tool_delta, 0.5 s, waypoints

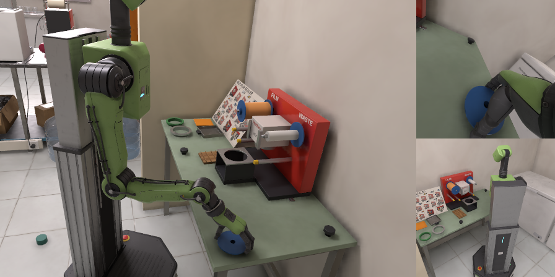R 146 760 767, 8 100 2, 94 -7 -35, 96, tips 15 -12 123, 21 101 126, 4 101 126, -13 98 121. Base. Camera 775, 3 44 90, 100 -8 0

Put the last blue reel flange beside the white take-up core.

R501503477500500500488t499510503i500497501m500497500r501497500 B500500500
